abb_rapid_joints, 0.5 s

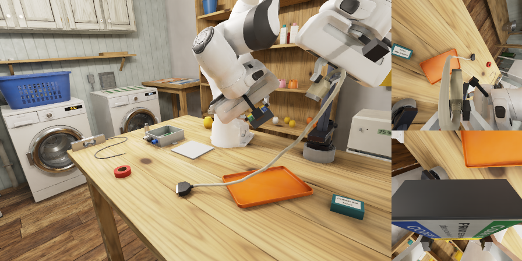R joints -11 -31 46 161 46 85 -44, 211 -149 208, -64 17 -75, 50 -65 -58, 65. L joints 26 -49 40 168 53 28 -121, 273 41 314, 34 -41 -84, 50 -68 53, 15. Camera 811 155 383, -69 -65 -33, -67 74 -7
T_ROB_R: MoveAbsJ [-10.7,-31.0,45.9,161.1,46.2,85.3,-43.7], vmax, fine, tool0;
T_ROB_R: g_MoveTo 64.8;
T_ROB_L: MoveAbsJ [25.8,-49.1,40.5,167.8,52.5,28.5,-121.1], vmax, fine, tool0;
T_ROB_L: g_MoveTo 14.7;

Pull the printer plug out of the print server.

T_ROB_R: MoveAbsJ [-4.9,-32.0,61.3,166.7,46.6,69.3,-40.8], vmax, fine, tool0;
T_ROB_R: g_MoveTo 54.8;
T_ROB_L: MoveAbsJ [15.2,-39.5,41.4,164.0,46.8,30.0,-119.9], vmax, fine, tool0;
T_ROB_L: g_MoveTo 0.2;
